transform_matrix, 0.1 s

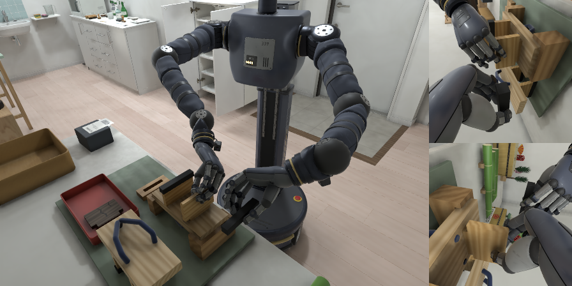R 727 94 150, 82 -10 -56, 17 98 8, 8, tips 15 36 124, 22 59 126, 4 60 126, -11 46 114, -28 75 109. L 762 237 190, 77 -23 -60, 28 96 0, 16, tips 15 -31 125, 21 -62 125, 4 -62 125, -12 -74 122, -28 -75 109. Base. Camera 1143 418 661, -70 -44 -55, -50 86 -5
right matrix: -0.541 0.166 0.824 0.727 0.155 0.983 -0.096 0.094 -0.827 0.076 -0.558 0.150; gripper: 0.008; thumb: 0.015 0.036 0.124; index: 0.022 0.059 0.126; middle: 0.004 0.060 0.126; ring: -0.011 0.046 0.114; little: -0.028 0.075 0.109
left matrix: -0.578 0.284 0.765 0.762 0.173 0.959 -0.225 0.237 -0.798 0.002 -0.603 0.190; gripper: 0.016; thumb: 0.015 -0.031 0.125; index: 0.021 -0.062 0.125; middle: 0.004 -0.062 0.125; ring: -0.012 -0.074 0.122; little: -0.028 -0.075 0.109
base: 0.000 0.000 0.000

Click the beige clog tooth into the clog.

right matrix: -0.541 0.166 0.824 0.728 0.155 0.983 -0.096 0.094 -0.826 0.076 -0.558 0.146; gripper: 0.000; thumb: 0.015 0.043 0.122; index: 0.022 0.056 0.125; middle: 0.004 0.057 0.125; little: -0.027 0.075 0.109
left matrix: -0.578 0.284 0.765 0.762 0.173 0.959 -0.225 0.236 -0.798 0.002 -0.603 0.190; gripper: 0.001; thumb: 0.015 -0.035 0.124; index: 0.021 -0.059 0.125; middle: 0.004 -0.060 0.125; ring: -0.012 -0.073 0.122; little: -0.027 -0.075 0.109
